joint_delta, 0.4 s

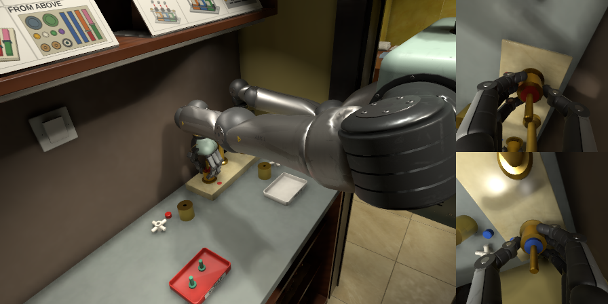R joints 49 -2 -4 51 9 -100 12, 716 -214 69, -1 -1 -100, 96 -28 0, 35, tips 0 -25 145, 23 16 145, 0 28 148, -23 17 145. L joints 68 -12 -12 15 -49 -81 -100, 698 15 68, -1 0 -100, 97 26 -1, 36, tips 0 25 145, 23 -16 145, 0 -29 147, -23 -16 145. Torso joints 810. Base. Camera 13 564 664, 62 -60 -51, -73 -68 -9

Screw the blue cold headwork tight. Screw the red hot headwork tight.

R503500499493500502500499t500499500i500501500m500501500r500501500 L500500500501500499503499t500501500i500499500m500499500r500499500 B500500500
